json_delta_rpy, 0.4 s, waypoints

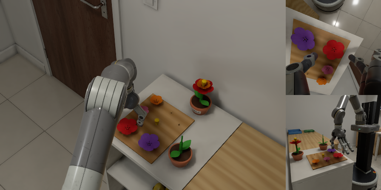R 619 265 95, 0 -1 -100, -23 97 -1, 98, tips 0 -61 176, 30 122 159, 0 60 178, -30 122 159. Base. Camera -111 -392 1337, 52 41 -75, 61 -79 -1

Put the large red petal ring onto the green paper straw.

{"arm": {"position": {"x": -0.5, "y": -0.3, "z": -39.6}, "grip": 0.59, "thumb": {"thumb_x": 0.0, "thumb_y": 4.0, "thumb_z": 0.0}, "index": {"index_x": 0.0, "index_y": 3.0, "index_z": -3.0}, "middle": {"middle_x": 0.0, "middle_y": -5.6, "middle_z": 0.0}, "ring": {"ring_x": 0.0, "ring_y": 3.0, "ring_z": -3.0}}, "base": {"forward": 0.1, "left": 0.0, "turn_left": 0.0}}
